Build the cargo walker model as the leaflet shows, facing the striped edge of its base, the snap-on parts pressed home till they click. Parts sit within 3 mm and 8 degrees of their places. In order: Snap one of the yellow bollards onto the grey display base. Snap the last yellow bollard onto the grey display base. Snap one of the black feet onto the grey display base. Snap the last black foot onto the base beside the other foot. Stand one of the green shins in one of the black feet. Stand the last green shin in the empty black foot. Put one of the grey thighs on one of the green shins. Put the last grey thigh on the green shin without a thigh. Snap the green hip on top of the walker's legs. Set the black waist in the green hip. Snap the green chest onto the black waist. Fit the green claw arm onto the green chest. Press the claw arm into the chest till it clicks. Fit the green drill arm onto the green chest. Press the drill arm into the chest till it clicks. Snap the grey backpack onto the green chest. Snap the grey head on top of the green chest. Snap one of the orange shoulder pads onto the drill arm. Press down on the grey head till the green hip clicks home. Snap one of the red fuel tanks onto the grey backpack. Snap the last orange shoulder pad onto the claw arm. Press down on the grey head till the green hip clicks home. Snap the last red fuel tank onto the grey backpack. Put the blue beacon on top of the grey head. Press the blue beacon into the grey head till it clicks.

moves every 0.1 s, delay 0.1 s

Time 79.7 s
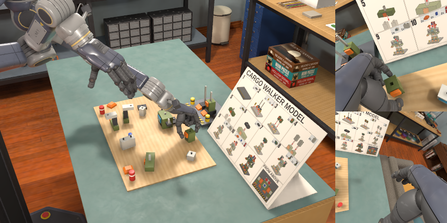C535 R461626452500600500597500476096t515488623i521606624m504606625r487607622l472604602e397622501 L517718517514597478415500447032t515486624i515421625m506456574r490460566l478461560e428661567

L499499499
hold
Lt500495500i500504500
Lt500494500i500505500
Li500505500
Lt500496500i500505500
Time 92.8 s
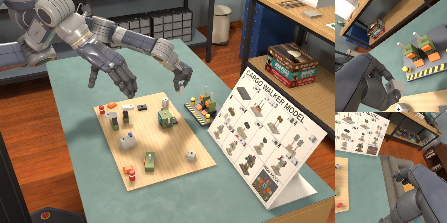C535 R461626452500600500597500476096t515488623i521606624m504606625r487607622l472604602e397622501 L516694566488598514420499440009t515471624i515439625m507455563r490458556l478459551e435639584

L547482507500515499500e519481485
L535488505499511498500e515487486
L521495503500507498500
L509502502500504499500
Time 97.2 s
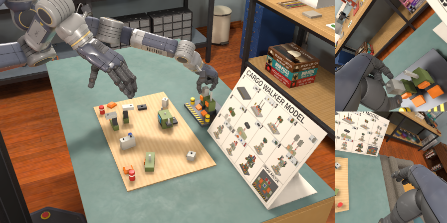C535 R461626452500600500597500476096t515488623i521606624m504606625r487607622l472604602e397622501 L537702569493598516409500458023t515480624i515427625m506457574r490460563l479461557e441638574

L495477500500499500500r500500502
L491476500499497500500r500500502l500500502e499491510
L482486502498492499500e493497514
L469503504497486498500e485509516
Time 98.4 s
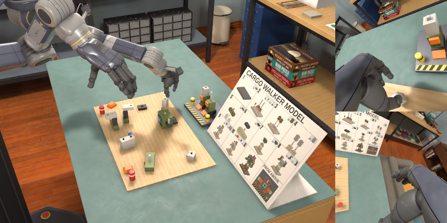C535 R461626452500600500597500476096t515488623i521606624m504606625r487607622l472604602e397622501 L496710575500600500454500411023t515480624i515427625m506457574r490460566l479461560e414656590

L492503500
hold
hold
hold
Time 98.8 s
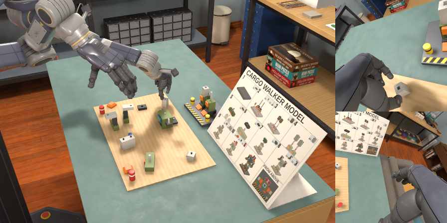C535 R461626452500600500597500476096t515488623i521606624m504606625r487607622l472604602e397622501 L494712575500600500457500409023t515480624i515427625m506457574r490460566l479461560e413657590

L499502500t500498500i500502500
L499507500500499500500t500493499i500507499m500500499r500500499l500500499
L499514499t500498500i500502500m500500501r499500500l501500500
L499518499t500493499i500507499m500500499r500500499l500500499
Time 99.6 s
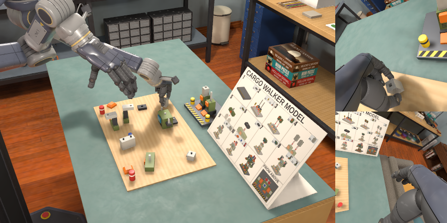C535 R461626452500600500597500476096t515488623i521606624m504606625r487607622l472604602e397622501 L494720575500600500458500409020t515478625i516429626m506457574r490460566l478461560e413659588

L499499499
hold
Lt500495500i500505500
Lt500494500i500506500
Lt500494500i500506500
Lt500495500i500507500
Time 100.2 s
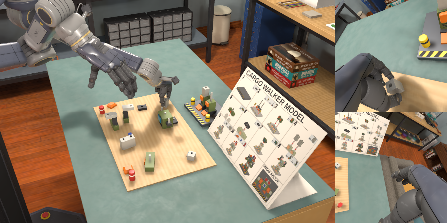C535 R461626452500600500597500476096t515488623i521606624m504606625r487607622l472604602e397622501 L494720575500600500458500409014t515473625i516433626m506457574r490460566l478461560e413659588

Lt500495500i500507500
Lt500496500i500507500
Lt500497499i500505498l501500499
Lt500491497i501510496m500500498r500500498l501499498
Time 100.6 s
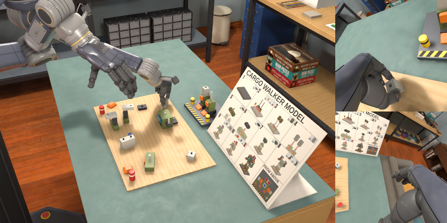C535 R461626452500600500597500476096t515488623i521606624m504606625r487607622l472604602e397622501 L494720575500600500458500409009t515471625i515437627m506457574r490460566l478461560e413659588

Lt501485495i502514494m500500497r500500497l501500497
Lt501484495
L499498499i502514496m500500497r500500497l500500497
L499494499m500500497r500500497
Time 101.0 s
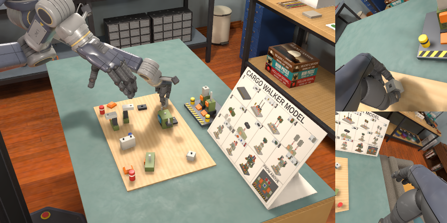C535 R461626452500600500597500476096t515488623i521606624m504606625r487607622l472604602e397622501 L494720575500600500458500409007t515470624i515438625m506457571r490460564l479461557e413659588

L499487500m500500497l501499498
L499475500m500500497r500500497l501499498
L502463498500502500500
L513455494500506500500m500500497r500499497l500500498e516480507
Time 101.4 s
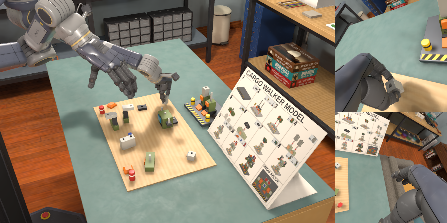C535 R461626452500600500597500476096t515488623i521606624m504606625r487607622l472604602e397622501 L494712575500600500458500409007t515470624i515438626m506456568r490460560l479460554e414657590

L525454489501511500500e525474504
L538462485500517500500m500500497r500499498l500500498e530474498
L548473481500522501500e531476492
L553481480500524500500e532477486
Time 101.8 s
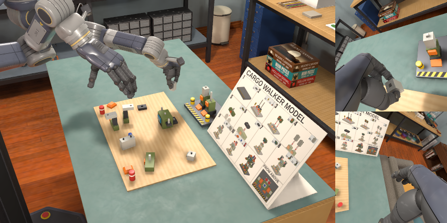C535 R461626452500600500597500476096t515488623i521606624m504606625r487607622l472604602e397622501 L508695570499600500440500420007t515470624i515438626m506456565r490459558l479460552e426646589

L554485480500524499500i503515495m500499498r499499499l500499499e530478482
L552487481500523499500e529480478
L547488482500521499500e527482475
L536492486500517499500r500499499l500499500
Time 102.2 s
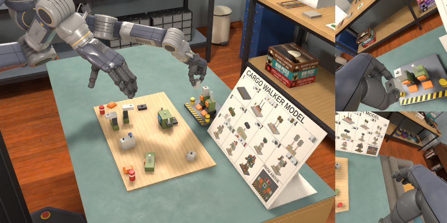C535 R461626452500600500597500476096t515488623i521606624m504606625r487607622l472604602e397622501 L532688562499600500416499446008t515470624i516438626m506455563r490458557l478459551e439636580

L523498491500511499500
L510504496500505499500
L502507499
hold
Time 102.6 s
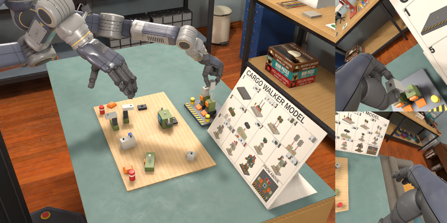C535 R461626452500600500597500476096t515488623i521606624m504606625r487607622l472604602e397622501 L541688558499600500409499459008t515470624i516438626m506455562r490458556l478458551e443635575

L498501500500500499500
hold
hold
L498502499500498498500
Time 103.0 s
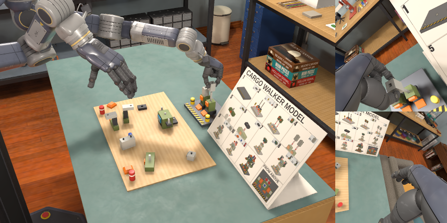C535 R461626452500600500597500476096t515488623i521606624m504606625r487607622l472604602e397622501 L541690558500600500409500459008t515470624i516438626m506455562r490458556l478458551e442635575

L498504499501496497500
L498504499
L499503499
L499502500
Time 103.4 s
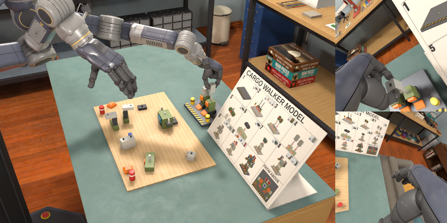C535 R461626452500600500597500476096t515488623i521606624m504606625r487607622l472604602e397622501 L541691558502600501410502456008t515470624i516438626m506455562r490458556l478458551e442637575

L498502499500499500500t502486496r500499500
L498501499
L499501499
hold
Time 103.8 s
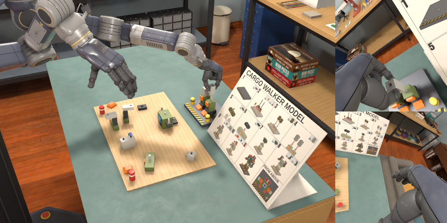C535 R461626452500600500597500476096t515488623i521606624m504606625r487607622l472604602e397622501 L541693558502600501411502455008t515470624i516438626m506455562r490457556l478458551e442637574

hold
hold
L498502500
L498508500500501500500
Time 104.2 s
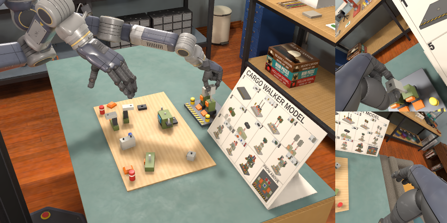C535 R461626452500600500597500476096t515488623i521606624m504606625r487607622l472604602e397622501 L541693558502600501411502455008t515470624i516438626m506455562r490457556l478458551e442637574

L498516500
L498521499
L498517499
L499509499
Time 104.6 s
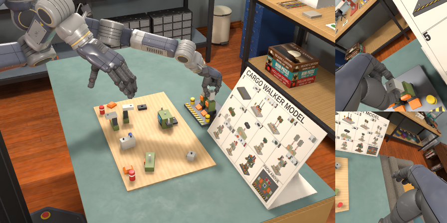C535 R461626452500600500597500476096t515488623i521606624m504606625r487607622l472604602e397622501 L541701558502600501410502456008t515470624i516438626m506455562r490457556l478458551e441640572

L498504499
hold
hold
hold
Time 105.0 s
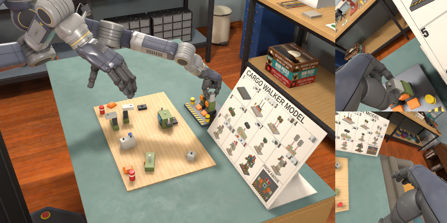C535 R461626452500600500597500476096t515488623i521606624m504606625r487607622l472604602e397622501 L541702558502600501410502456008t516470624i516438626m506455562r490457556l478458551e441641571

Lt502489497i501511496
Lt501496499i500504499
Lt500501500i500499500
Lt500502500i500498500
Lt500503500i500497500
Lt500504500i500496500
Lt500512500i500488500m500501505r500502503l501502502
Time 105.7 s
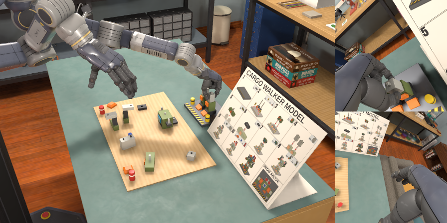C535 R461626452500600500597500476096t515488623i521606624m504606625r487607622l472604602e397622501 L541703558502600501410502455013t515473624i516434626m506455562r490457556l478458551e441641571

Lt500514500i500485500m500501506r500501503l500501502
Lt500510500i499488499m500499507r500502507l501502506
Lt500505500m500500506r500500504l500501503
Lm500500505r500500504
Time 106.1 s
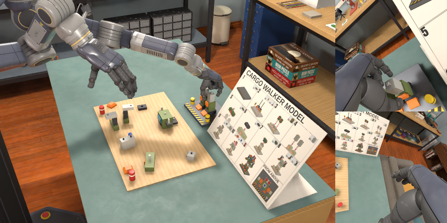C535 R461626452500600500597500476096t515488623i521606624m504606625r487607622l472604602e397622501 L541703558502600501410502456033t515486624i515420625m506456570r490459562l479460556e441641571

Lm500501504r500500502l500501503
Lr500500502
L499498499r500500502
L499496499r500501501
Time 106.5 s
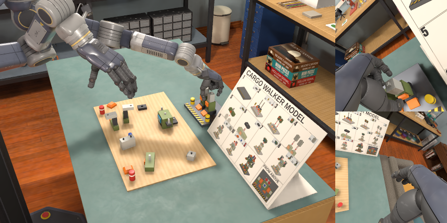C535 R461626452500600500597500476096t515488623i521606624m504606625r487607622l472604602e397622501 L541703558502600501410502455034t515487624i515419625m506457574r490459565l478461559e441641571

L498488499r500501501l500500501e502493503
L497480499r500501501
L495475496500501500500
L491476490500502500500
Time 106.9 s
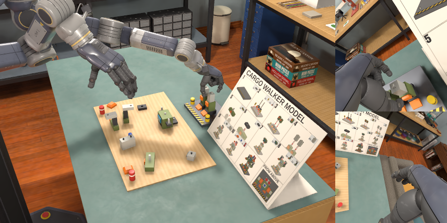C535 R461626452500600500597500476096t515488623i521606624m504606625r487607622l472604602e397622501 L541695557502600501410502456034t515487624i515419625m506457574r490460566l478461560e441638574

L483487480499504499500
L474500470498506499500
L468508463498507500500e488514508
L465510459497507500500e488514506
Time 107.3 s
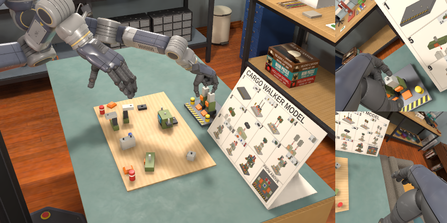C535 R461626452500600500597500476096t515488623i521606624m504606625r487607622l472604602e397622501 L531694545503600499407502463034t515487624i515419625m506457574r490460566l478461560e437642579

L464511458497507500500e488516503
L464511458497508500500e489516500
L464511458497508500500e490515498
L464510458497508500500e492514495
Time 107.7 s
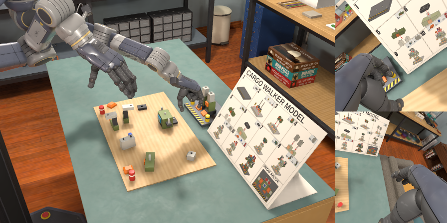C535 R461626452500600500597500476096t515488623i521606624m504606625r487607622l472604602e397622501 L515699527503600493403502474034t515487624i515419625m506457574r490460566l478461560e431649580

L464511457497508500500e493514493
L464511457497508500500e494514491
L465511457497508500500e495513490
L465510458497508500500e496513489
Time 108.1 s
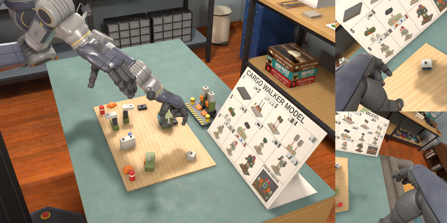C535 R461626452500600500597500476096t515488623i521606624m504606625r487607622l472604602e397622501 L499704508503599489401501486034t515487624i515419625m506457574r490460566l478461560e428656576

L464510458497508501500e497513487
L465510459497507501500e498511486
L470509464497506500500e499509486
L476508471498506500500e499507488
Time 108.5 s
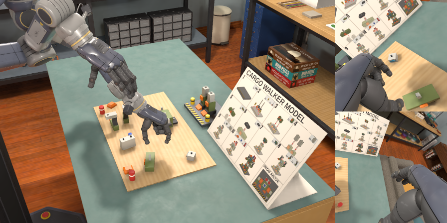C535 R461626452500600500597500476096t515488623i521606624m504606625r487607622l472604602e397622501 L485709490501599484400500497034t515487624i515419625m506457574r490460566l478461560e427661571

L484504482e500504492
L492501492499501500500
L496500496
hold
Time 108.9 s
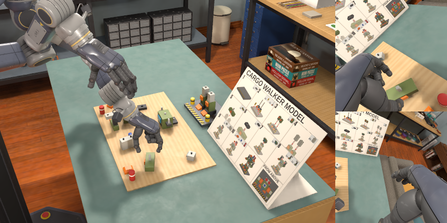C535 R461626452500600500597500476096t515488623i521606624m504606625r487607622l472604602e397622501 L480710485500598483400500500034t515487624i515419625m506457574r490460566l478461560e426662568

hold
L499500500
Lt500499500i500501500
L499505500t500495500i500506500m500500499r500500499l501499499
L499511500t500499500i500501500m500500501r499500500l501500500
L499521500m500500501r499500500
